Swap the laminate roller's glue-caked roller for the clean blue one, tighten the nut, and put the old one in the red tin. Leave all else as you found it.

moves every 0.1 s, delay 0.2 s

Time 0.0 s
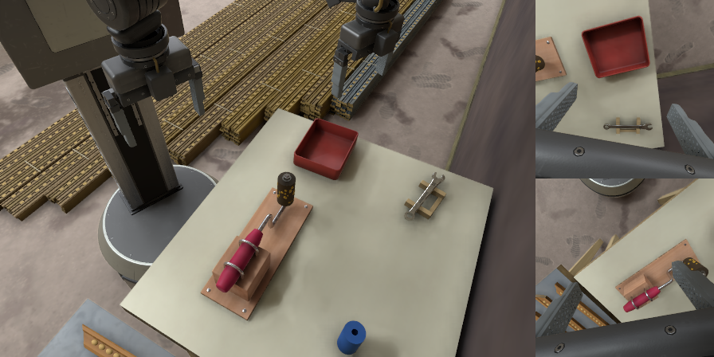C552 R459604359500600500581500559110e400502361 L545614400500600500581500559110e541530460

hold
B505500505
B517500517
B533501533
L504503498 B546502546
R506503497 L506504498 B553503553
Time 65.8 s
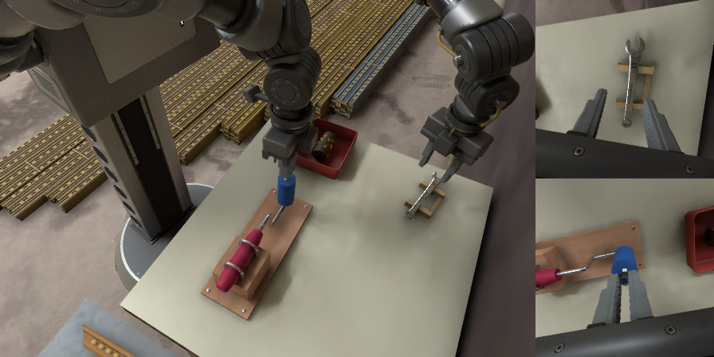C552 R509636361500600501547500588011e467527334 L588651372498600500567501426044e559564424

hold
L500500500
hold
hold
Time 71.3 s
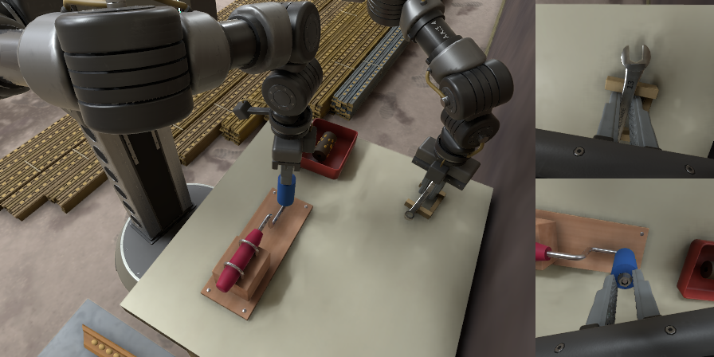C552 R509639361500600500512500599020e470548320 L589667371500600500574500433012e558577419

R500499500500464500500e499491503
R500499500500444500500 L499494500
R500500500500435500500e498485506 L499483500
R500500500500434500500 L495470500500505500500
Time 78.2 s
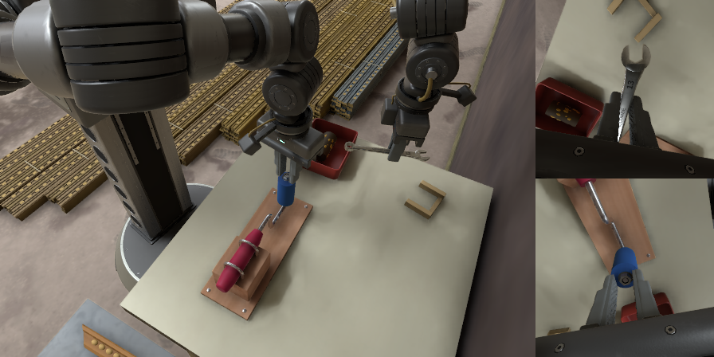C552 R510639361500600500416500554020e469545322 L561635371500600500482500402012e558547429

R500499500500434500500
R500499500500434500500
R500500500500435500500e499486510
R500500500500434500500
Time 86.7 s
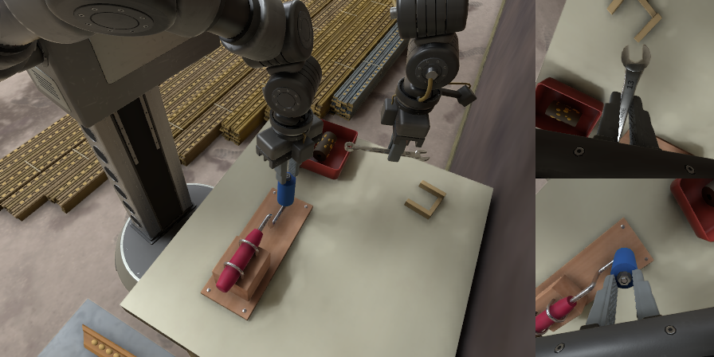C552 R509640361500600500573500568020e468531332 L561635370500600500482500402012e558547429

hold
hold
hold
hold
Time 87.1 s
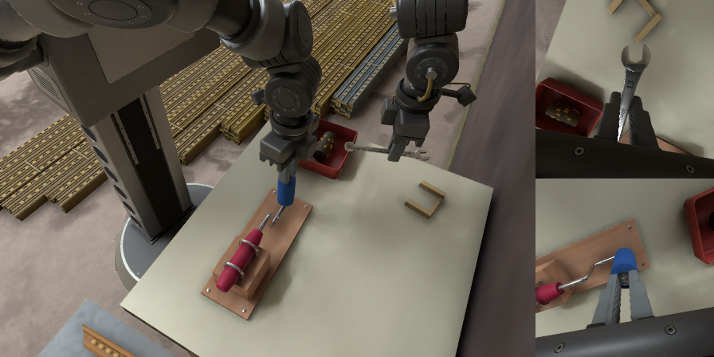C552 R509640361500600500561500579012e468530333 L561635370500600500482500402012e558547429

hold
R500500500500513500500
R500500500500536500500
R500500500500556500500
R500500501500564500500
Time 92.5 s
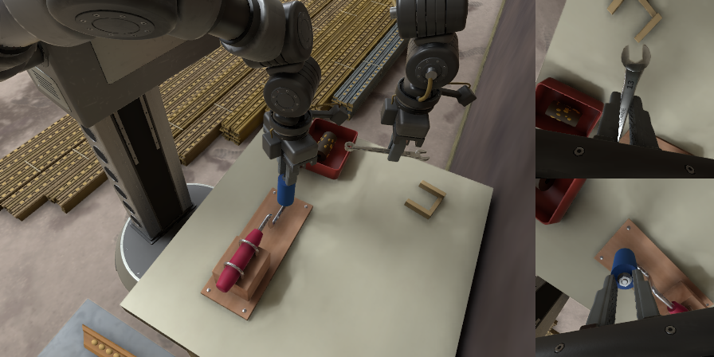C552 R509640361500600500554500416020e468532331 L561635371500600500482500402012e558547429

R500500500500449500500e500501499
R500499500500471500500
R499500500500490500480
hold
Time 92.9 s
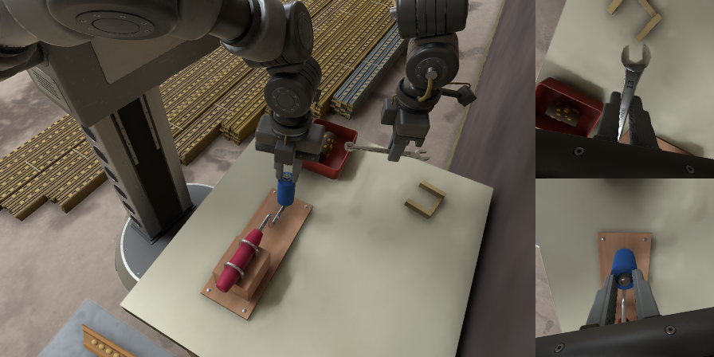C552 R510640361500600500598500480020e469532331 L561635371500600500482500402012e558547429

hold
hold
hold
hold
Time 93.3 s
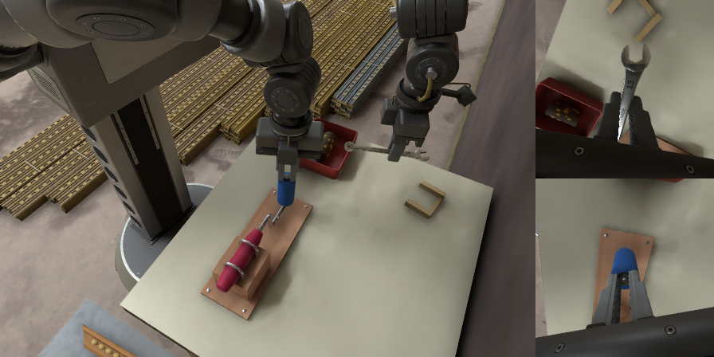C552 R509640361500600500599500489011e468532331 L561635371500600500482500402012e558547429

R500500500500513500500
R500500500500535500500
R500500500500554500500
R500500500500562500500
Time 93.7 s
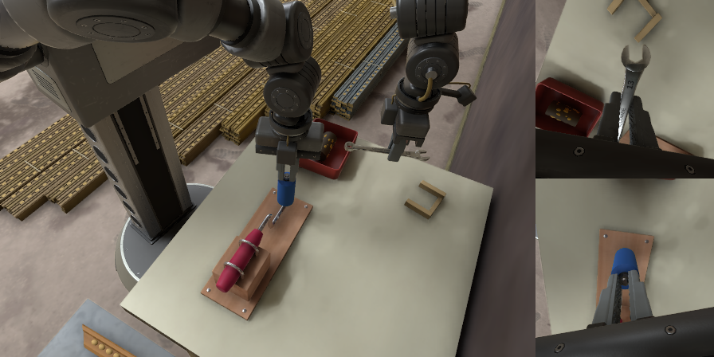C552 R509640361500600500598500479011e468532331 L561635371500600500482500402012e558547429

R500500500500564500500
R500500500500564500500
R501500500500564500500e501512492
R501500500500564500500
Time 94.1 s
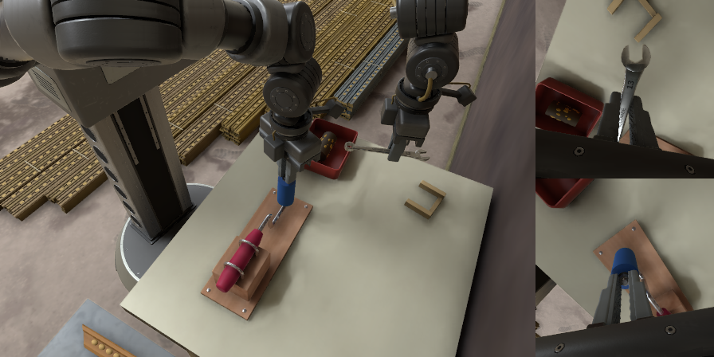C552 R509640361500600500553500415011e469537327 L561635371500600500482500402012e558547429

R501500500500564500500
R501500500500564499500
R501500500500564499500e501512493
R501500500500564500500
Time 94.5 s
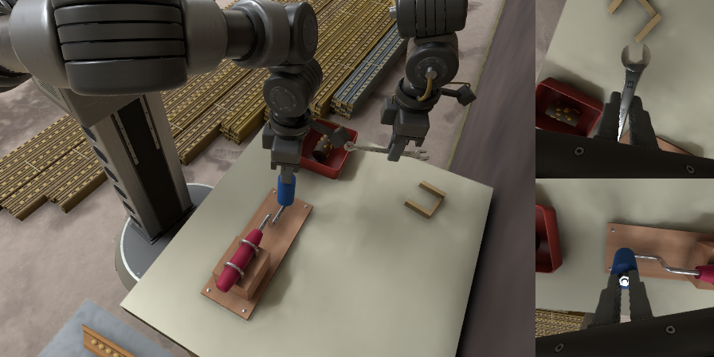C552 R509640361500600500472500404011e469542323 L561635371500600500482500402012e558547429

R501500500500564500500
R501500500500564500500e501512495
R500500500500564499500e499501498
R500500500500564499500
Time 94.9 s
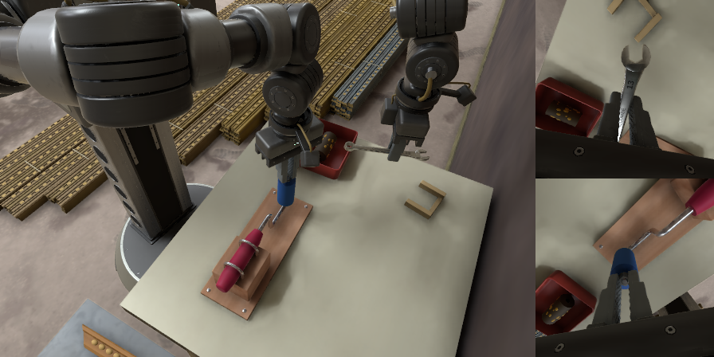C552 R509640361500600500410500457011e470547321 L561635371500600500482500402012e558547429

R500500500500563500500e499497500
R500500500501563500500e499497500
R500500500500564500500
R500500500500564500500e500500500
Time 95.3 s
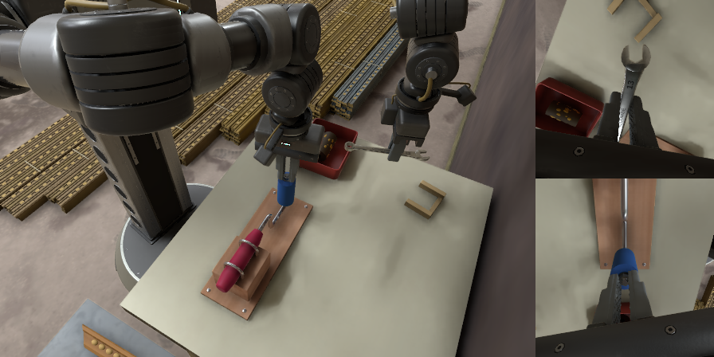C552 R509640361500600500407500538011e470549320 L561635371500600500482500402012e558547429

R500500500500552500500
R500500500500529500500
Re500498501
hold
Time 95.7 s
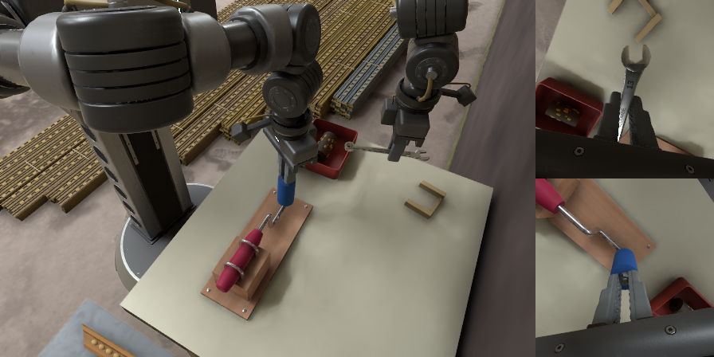C552 R509640361500600500458500591011e470548320 L561635371500600500482500402012e558547429

R500500500500500499500
hold
hold
R500500500500500500510
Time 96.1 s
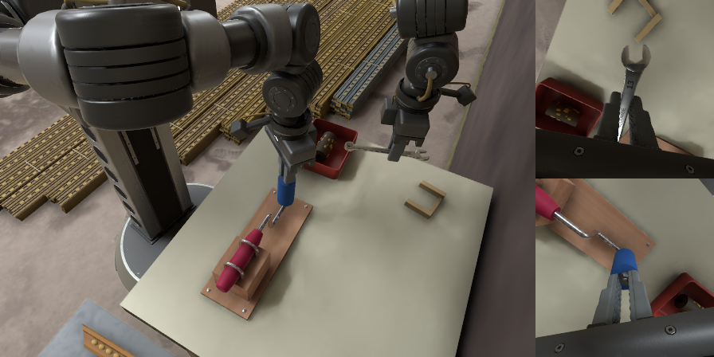C552 R509640361500600500461500592011e470548321 L561635371500600500482500402012e558547429

R500500500500500500509
hold
hold
R500500500500497500500
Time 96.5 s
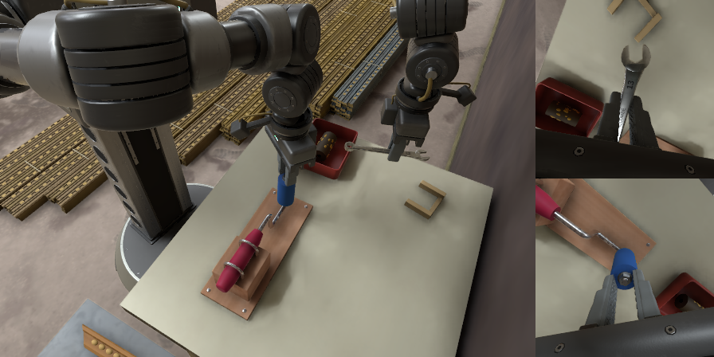C552 R509640361500600500461500592021e470548320 L561635371500600500482500402012e558547429

R500500500500481500500
R500499500500462500500
R500499500500451500500
R500500500500448500500e499488506
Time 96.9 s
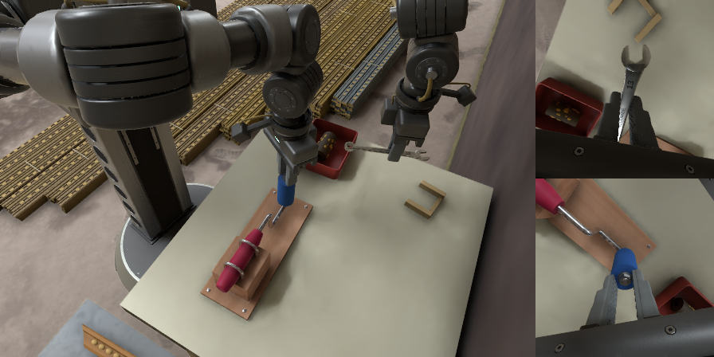C552 R509640361500600500448500585020e470548321 L561635371500600500482500402012e558547429

R500500500500448500500
R499500500500451500500
R500499500500467499500
R500500500500484500480
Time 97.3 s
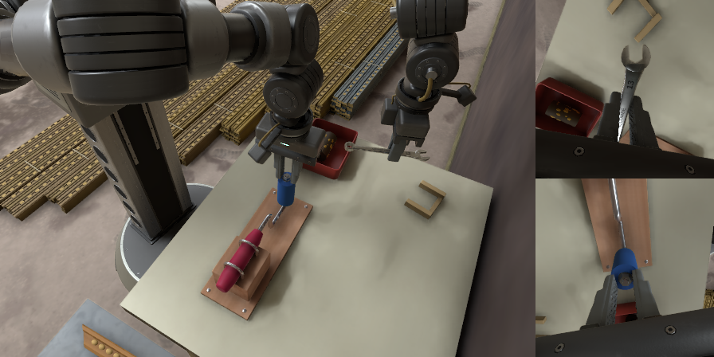C552 R510640361500600500406500534020e469544323 L561635371500600500482500402012e558547429

hold
R500500500500500500500
hold
hold
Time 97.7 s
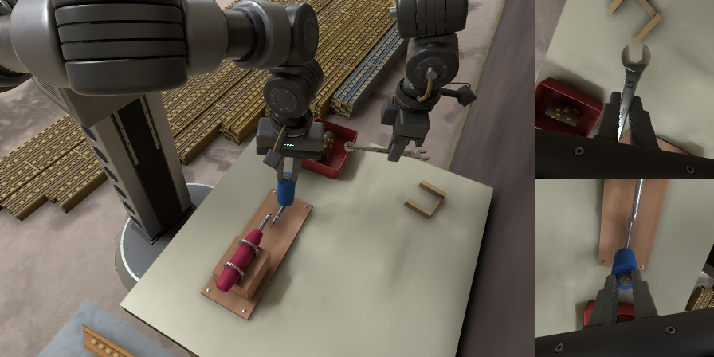C552 R509640361499600500401499512012e469542323 L561635371500600500482500402012e558547429

hold
R500500500500503500500
R500500500500517500500
R500500500500533500500e500505497
R500500500500543500500
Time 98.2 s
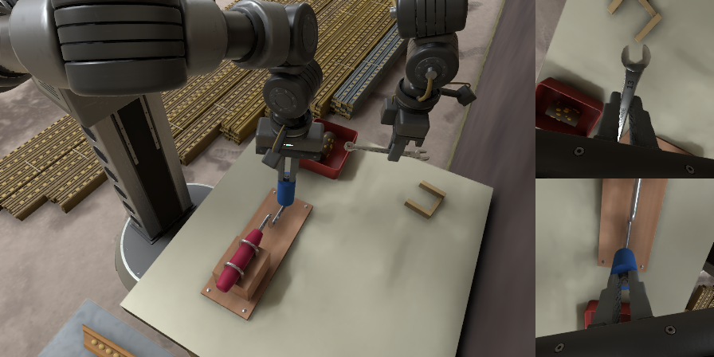C552 R509640361500600500401500516011e469542323 L561635371500600500482500402012e558547429

R500500500500546500500
R500500500500546500500
R501500500500543500500
R501500500500529500500
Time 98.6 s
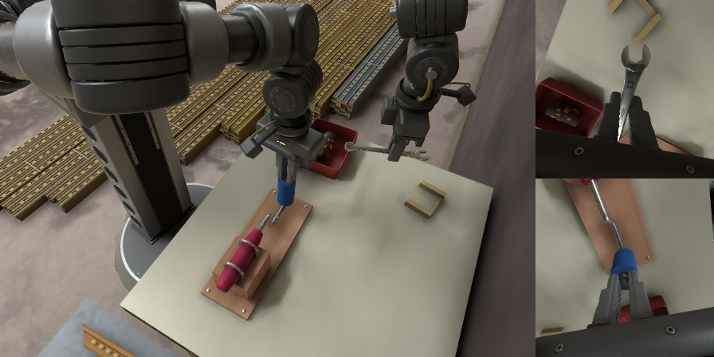C552 R509640361500600500424500565011e469545322 L561635371500600500482500402012e558547429

hold
R501500500500503499500
hold
hold
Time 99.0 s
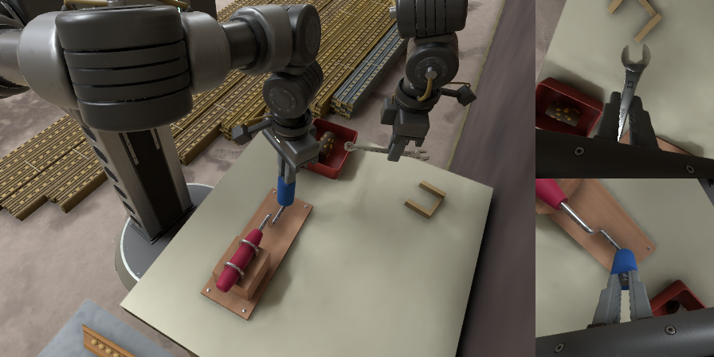C552 R509640361499600500449500586011e470548320 L561634371500600500482500402012e558547429

hold
R500500500500500500523
hold
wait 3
R500500500
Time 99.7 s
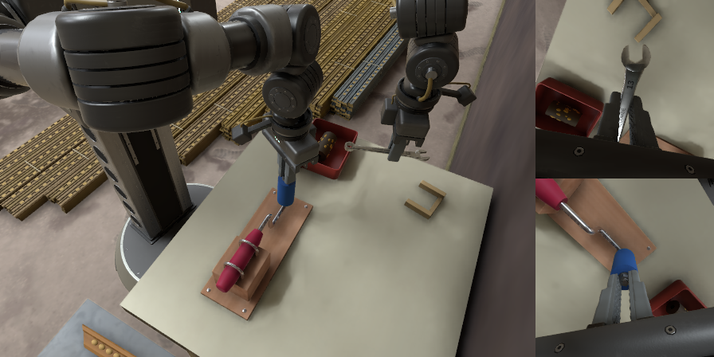C552 R509640361500600500449500586011e470548320 L561635371500600500482500402012e558547429

hold
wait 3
R500494500500499500500e499493502 L494499500500502500500
R499484499500497500500e496485502 L485499500500505500500
R492475492500495500540 L471499501500510500500
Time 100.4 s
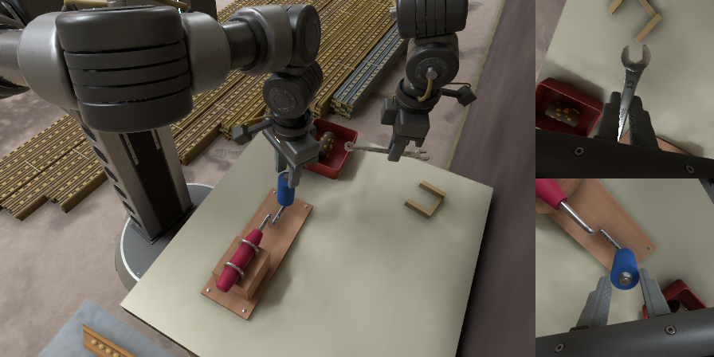C552 R509640361500600500449500586034e470548320 L561635371500600500482500402012e558547429

R479472481500494500540 L457500501500514500500
R467473469500493500540 L446500501500518500500
R460477461500493500540 L441500500501520500500
R457480459500493500540e455481462 L440500500501520500500e488492483
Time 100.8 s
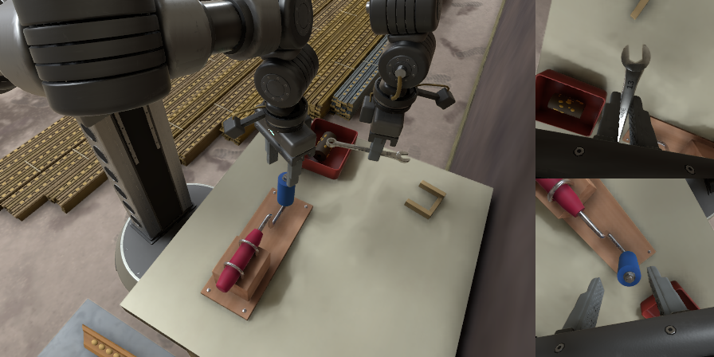C552 R505631357500600500444500583061e466542318 L550635371500600499468499405012e558546429

R457481458500494500527 L440500501500521500500e486492480
R457480459500494500500 L440500502500519501500e485494478
R457480459500494501500 L440501502500517501500e483497474
R458481460500493501500e446483476 L442503501500513501500e480498471
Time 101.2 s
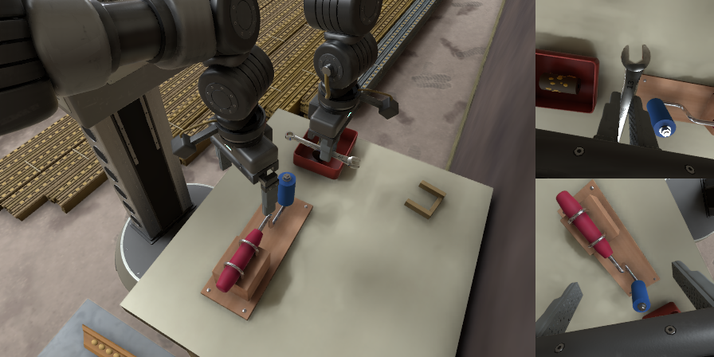C552 R489623341501600500437500577110e449534303 L527635371501600500444500417012e554544423

R460483461500494501500e445480482 L445504501500509500500
R466485467500495500500e452484488 L453504501500505500500
R474488475499496500500 L464503502500503500500
R484492485 L478503501500502501500
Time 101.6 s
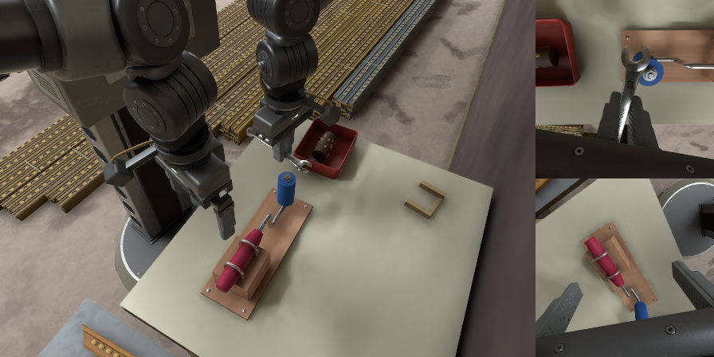C552 R473617326500600501430500572110e428528293 L505636371500600500432500427012e546543412

L490504501
R499499498500500501500 L498505500
R501500500
L500502500
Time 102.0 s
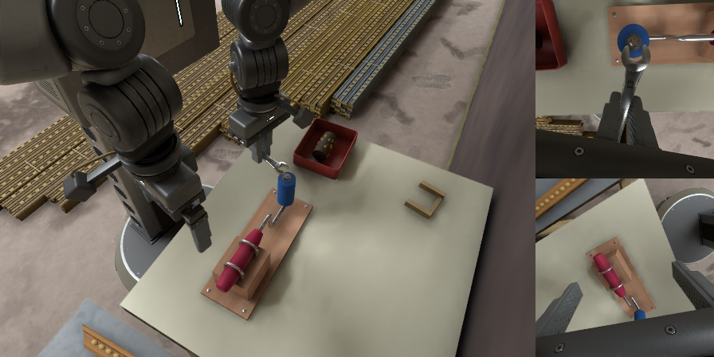C552 R468614321501600500428500570110e417526290 L497637372500600500430500429012e542543406

hold
hold
hold
hold
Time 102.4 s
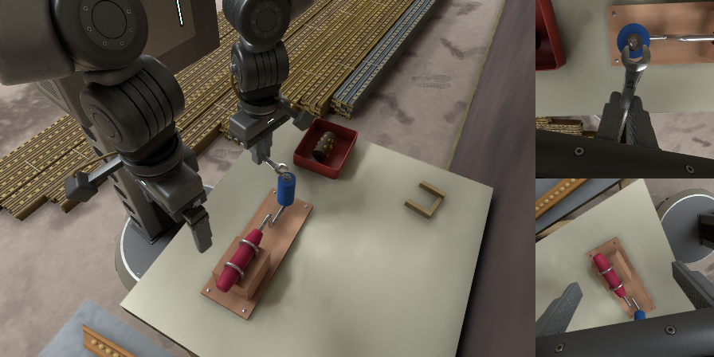C552 R468614320500600500428500570110e417526290 L497638372500600500430500429012e542544406

hold
L498503501500499500500
L495507502500498500500
L495509502
L498507500
L501504499
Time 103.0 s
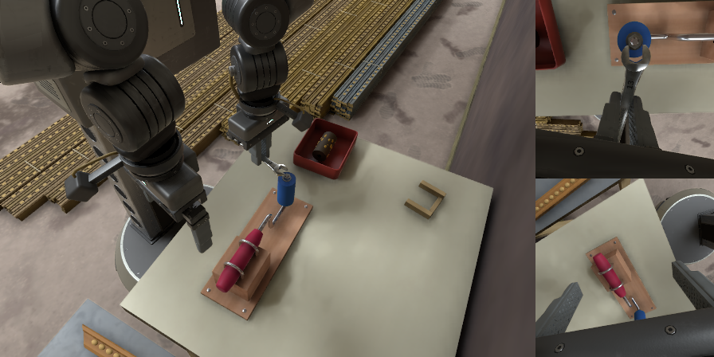C552 R468614320500600500428500570110e417526290 L496639372500600500431500428012e541545405

L503501499
L503500499
hold
L503500500
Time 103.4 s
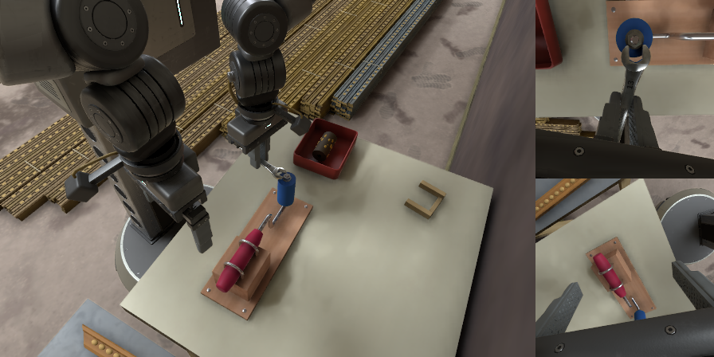C552 R468614320500600500428500570110e417526290 L496641372500600500431500427012e541547404

hold
L504500499
L505500498500499499500
hold
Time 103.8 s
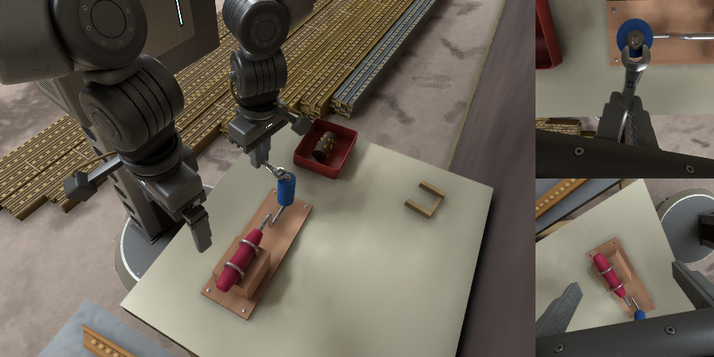C552 R467614320500600500428500570110e417526290 L496641372499600500431499428012e542547405

hold
hold
L502498499
L501497500
L501495500
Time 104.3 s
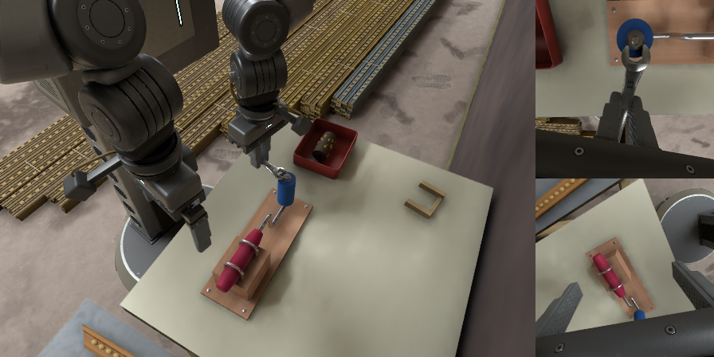C552 R467614321500600500428500570110e417526290 L496641372499600500431500428012e542547405

L501494500
L501493500
L501494500
hold
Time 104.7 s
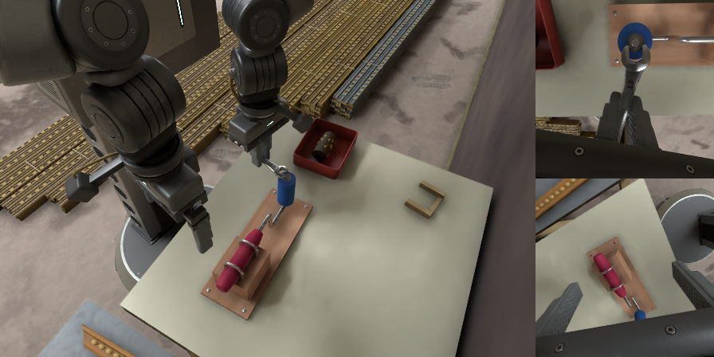C552 R468614320500600500428500570110e417526290 L497640372500600500431500427012e542546405

hold
hold
hold
L497502501
L495504502
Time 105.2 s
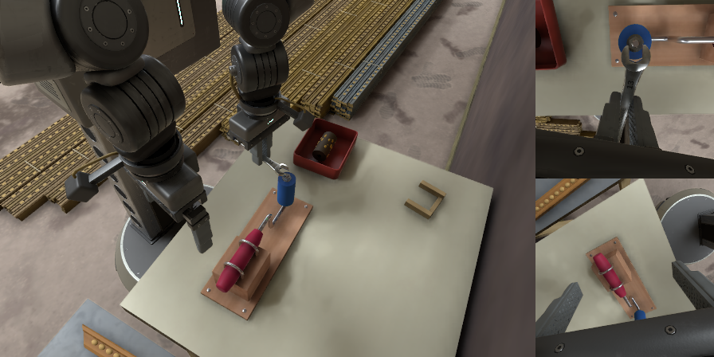C552 R468614320500600500428500570110e417526290 L497639372500600500431500427012e542545405

L495506502
L498506501500501500500
L501505500
L503502499
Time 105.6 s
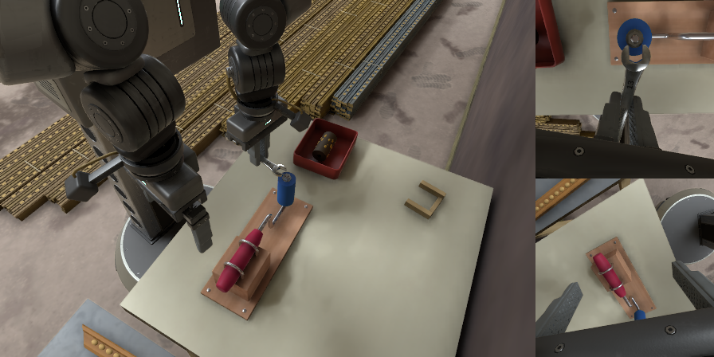C552 R468614320500600500428500570110e417526290 L496640372500600500432500427012e541546404

L503500499
hold
hold
L501500499
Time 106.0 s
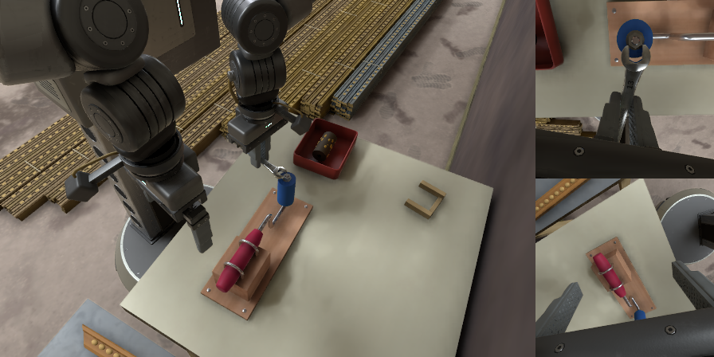C552 R468614321500600500428500570110e417526290 L496641372500600500431500428012e541547404

L502500499
L502500499
hold
hold
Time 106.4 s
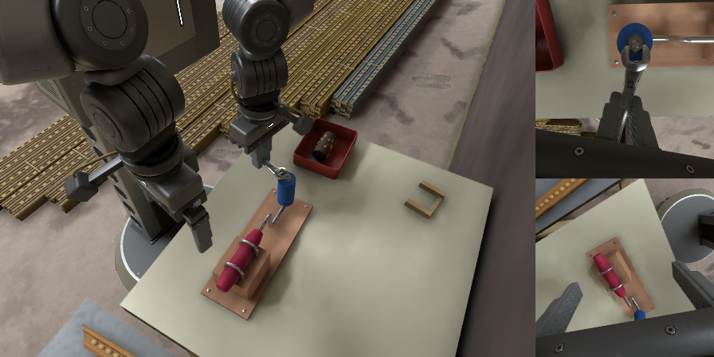C552 R468614320500600500428500570110e417526290 L497641372500600500431500428012e542547405

L500499500
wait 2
L502501499
L504502498
L505502497
L505501498
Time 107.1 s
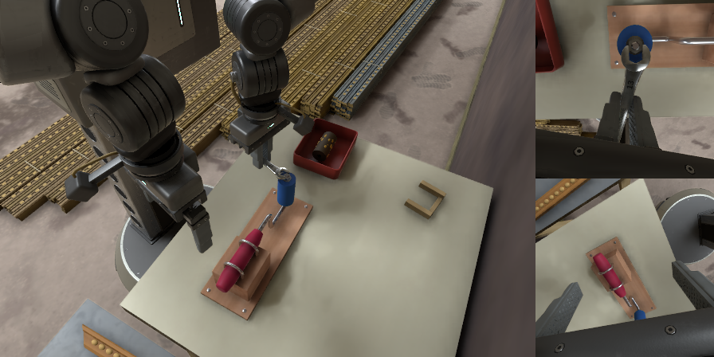C552 R468614320500600500428500570110e417526290 L497641371500600500431500428012e542547405

L505500500500504500500
L504500502500508500500
L506500504500513500500
L507500504500517500500
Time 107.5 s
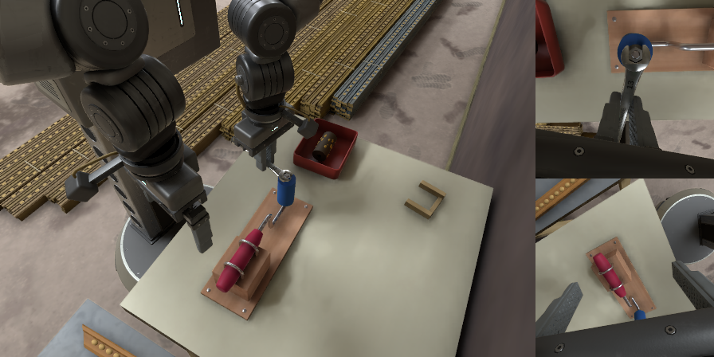C552 R468614320500600500428500570110e417526290 L499642371500600500430500429012e543548405

L508500505500519500500
L509500504500519499500
L510500504499520499500
L510500504499520500500
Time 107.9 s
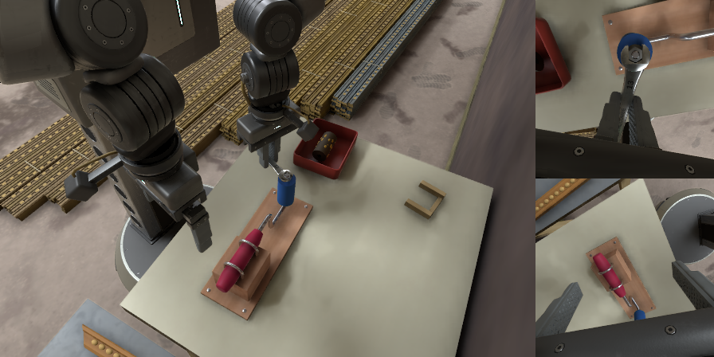C552 R468614321500600500428500570110e417526290 L501642372499600500418500443012e544547407

L510500503499518500500e503495507
L508500502500515499500
L506500501500510499500
hold
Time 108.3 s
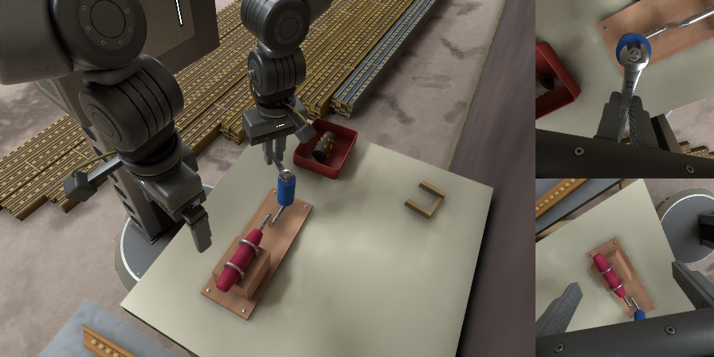C552 R467614321500600500428500570110e417526290 L503642374499600500407499463012e546546410

hold
hold
L505500500500506499500
L506500501500509499500
